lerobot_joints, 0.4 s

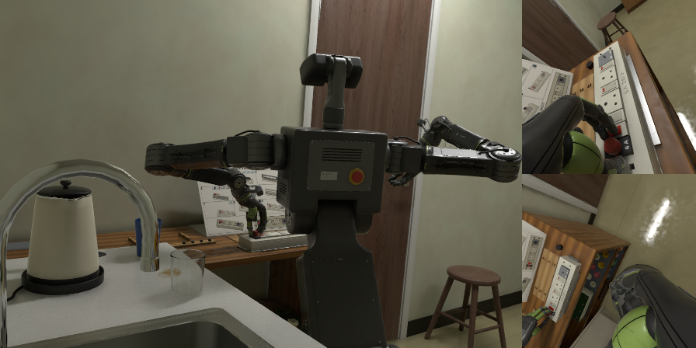R joints 92 120 -70 130 -47 83 -84, 237 -317 332, 8 94 -33, 34 -34 -88, 96, tips 15 -12 123, 21 106 124, 4 106 125, -13 107 122, -28 104 102. L joints 72 63 -99 130 54 -41 22, 354 137 69, 0 0 -100, -56 83 0, 28, tips 15 -25 125, 24 -68 125, 7 -68 125, -10 -40 66, -22 -39 59. Torso joints 452. Base. Camera -1418 559 534, 96 -23 -14, -23 -97 6
{"right_j1.pos": 92.0, "right_j2.pos": 120.4, "right_j3.pos": -69.5, "right_j4.pos": 130.3, "right_j5.pos": -47.3, "right_j6.pos": 83.1, "right_j7.pos": -83.8, "right_grip.pos": 100, "right_thumb_x.pos": 15.0, "right_thumb_y.pos": -12.1, "right_thumb_z.pos": 123.1, "right_index_x.pos": 21.1, "right_index_y.pos": 105.7, "right_index_z.pos": 124.2, "right_middle_x.pos": 4.0, "right_middle_y.pos": 106.4, "right_middle_z.pos": 125.3, "right_ring_x.pos": -12.5, "right_ring_y.pos": 106.7, "right_ring_z.pos": 121.6, "right_little_x.pos": -28.1, "right_little_y.pos": 104.4, "right_little_z.pos": 102.2, "left_j1.pos": 72.2, "left_j2.pos": 63.0, "left_j3.pos": -98.7, "left_j4.pos": 129.8, "left_j5.pos": 54.3, "left_j6.pos": -41.2, "left_j7.pos": 21.6, "left_grip.pos": 29, "left_thumb_x.pos": 14.7, "left_thumb_y.pos": -25.2, "left_thumb_z.pos": 124.8, "left_index_x.pos": 23.9, "left_index_y.pos": -67.9, "left_index_z.pos": 125.4, "left_middle_x.pos": 6.7, "left_middle_y.pos": -68.4, "left_middle_z.pos": 125.2, "left_ring_x.pos": -9.7, "left_ring_y.pos": -40.3, "left_ring_z.pos": 66.0, "left_little_x.pos": -21.5, "left_little_y.pos": -39.3, "left_little_z.pos": 59.2, "t1.pos": 452.2, "forward.pos": 0.0, "left.pos": 0.0, "turn_left.pos": 0.0}

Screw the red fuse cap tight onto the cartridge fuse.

{"right_j1.pos": 91.9, "right_j2.pos": 120.4, "right_j3.pos": -69.6, "right_j4.pos": 130.3, "right_j5.pos": -47.4, "right_j6.pos": 83.0, "right_j7.pos": -83.8, "right_grip.pos": 100, "right_thumb_x.pos": 14.9, "right_thumb_y.pos": -12.0, "right_thumb_z.pos": 123.1, "right_index_x.pos": 21.1, "right_index_y.pos": 105.6, "right_index_z.pos": 124.2, "right_middle_x.pos": 3.9, "right_middle_y.pos": 106.3, "right_middle_z.pos": 125.3, "right_ring_x.pos": -12.6, "right_ring_y.pos": 106.7, "right_ring_z.pos": 121.6, "right_little_x.pos": -28.2, "right_little_y.pos": 104.3, "right_little_z.pos": 102.2, "left_j1.pos": 69.7, "left_j2.pos": 62.8, "left_j3.pos": -96.8, "left_j4.pos": 131.5, "left_j5.pos": 47.1, "left_j6.pos": -44.2, "left_j7.pos": 31.3, "left_grip.pos": 29, "left_thumb_x.pos": 14.9, "left_thumb_y.pos": -25.0, "left_thumb_z.pos": 124.0, "left_index_x.pos": 24.1, "left_index_y.pos": -68.2, "left_index_z.pos": 125.3, "left_middle_x.pos": 6.6, "left_middle_y.pos": -68.8, "left_middle_z.pos": 125.2, "left_ring_x.pos": -9.7, "left_ring_y.pos": -40.3, "left_ring_z.pos": 66.2, "left_little_x.pos": -21.4, "left_little_y.pos": -39.3, "left_little_z.pos": 58.8, "t1.pos": 452.3, "forward.pos": 0.0, "left.pos": 0.1, "turn_left.pos": 0.0}
